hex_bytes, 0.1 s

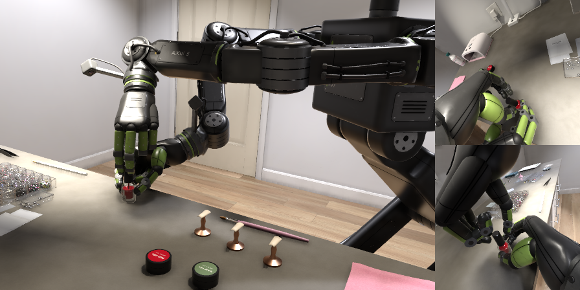R -154 287 687, -30 56 -77, -94 -5 33, 20, tips 16 28 124, 24 63 126, 6 62 125, -10 43 56, -22 42 51. L -157 240 682, -1 100 -2, -10 1 99, 25, tips 15 -27 125, 24 -66 125, 6 -67 125, -10 -40 66, -21 -39 60. Camera 314, 2 27 96, 100 -6 0

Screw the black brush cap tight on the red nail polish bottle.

800800800800800800F238008008008008008008008008008008008008008008008007FC7F57FE7F67E5BE5800800800800800800800800800800800800800800800
